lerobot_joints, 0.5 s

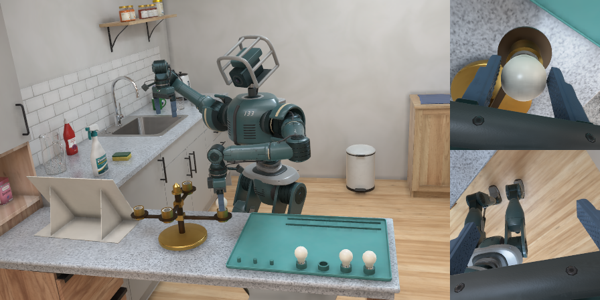R joints 154 55 -115 108 -48 107 -129, 330 -261 437, 0 0 -100, 0 -100 0, 110. L joints 90 47 -92 104 -90 88 -166, 458 204 157, 0 0 -100, 67 74 0, 53. Torso joints 427. Base. Camera 1530 1430 920, -64 -70 -32, -72 69 -9
{"right_j1.pos": 153.9, "right_j2.pos": 55.3, "right_j3.pos": -115.3, "right_j4.pos": 108.3, "right_j5.pos": -48.2, "right_j6.pos": 107.1, "right_j7.pos": -128.6, "right_grip.pos": 100, "left_j1.pos": 89.9, "left_j2.pos": 47.3, "left_j3.pos": -91.8, "left_j4.pos": 103.5, "left_j5.pos": -90.3, "left_j6.pos": 88.2, "left_j7.pos": -166.2, "left_grip.pos": 48, "t1.pos": 427.0, "forward.pos": 0.0, "left.pos": 0.0, "turn_left.pos": 0.0}

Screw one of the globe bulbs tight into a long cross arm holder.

{"right_j1.pos": 153.9, "right_j2.pos": 55.3, "right_j3.pos": -115.3, "right_j4.pos": 108.3, "right_j5.pos": -48.2, "right_j6.pos": 107.1, "right_j7.pos": -128.6, "right_grip.pos": 100, "left_j1.pos": 89.2, "left_j2.pos": 47.2, "left_j3.pos": -90.8, "left_j4.pos": 103.6, "left_j5.pos": -90.6, "left_j6.pos": 88.9, "left_j7.pos": -125.6, "left_grip.pos": 48, "t1.pos": 427.1, "forward.pos": 0.0, "left.pos": 0.0, "turn_left.pos": 0.0}
